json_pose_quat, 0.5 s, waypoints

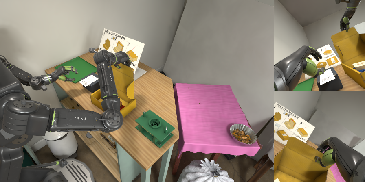R 603 -97 286, 33 16 -93, 94 7 34, 15, tips 15 32 124, 21 63 125, 4 61 125, -13 59 122, -28 61 110. L 425 164 171, 77 -32 -55, -59 -2 -81, 32, tips 15 -23 125, 23 -71 125, 6 -70 125, -10 -40 67, -21 -39 60. Base. Camera 20 -778 883, 54 52 -67, 69 -72 0
{"right": {"position": [0.603, -0.097, 0.286], "rotation": [0.069, 0.658, 0.729, 0.174], "gripper": 0.015, "thumb": [0.015, 0.032, 0.124], "index": [0.021, 0.063, 0.125], "middle": [0.004, 0.061, 0.125], "ring": [-0.013, 0.059, 0.122], "little": [-0.028, 0.061, 0.110]}, "left": {"position": [0.425, 0.164, 0.171], "rotation": [0.213, -0.578, 0.665, -0.423], "gripper": 0.032, "thumb": [0.015, -0.023, 0.125], "index": [0.023, -0.071, 0.125], "middle": [0.006, -0.070, 0.125], "ring": [-0.010, -0.040, 0.067], "little": [-0.021, -0.039, 0.060]}, "base": [0.000, 0.000, 0.000]}

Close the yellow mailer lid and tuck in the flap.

{"right": {"position": [0.587, -0.098, 0.285], "rotation": [0.122, 0.640, 0.722, 0.234], "gripper": 0.003, "thumb": [0.015, 0.037, 0.124], "index": [0.021, 0.057, 0.125], "middle": [0.004, 0.053, 0.125], "ring": [-0.013, 0.051, 0.122], "little": [-0.028, 0.054, 0.110]}, "left": {"middle": [0.006, -0.069, 0.125], "ring": [-0.010, -0.040, 0.066], "little": [-0.021, -0.039, 0.059]}}
